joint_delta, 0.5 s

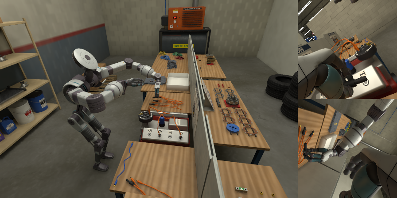R joints 132 40 -102 135 8 -41 12, 630 114 441, 96 25 -15, -26 97 0, 45, tips 21 25 153, 34 91 154, 9 91 154. L joints 122 60 -114 82 -19 55 86, 754 307 181, 9 -37 -92, -13 92 -38, 13, tips 21 -40 153, 34 -74 155, 9 -72 154. Torso joints 457. Base. Camera 999 -1333 1148, -18 84 -52, 98 18 -4

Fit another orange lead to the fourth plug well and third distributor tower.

R498499499500499499500500t500500500m500500500 L459592596566680464393488t505466486i497519493m498516492 T501 B500500500
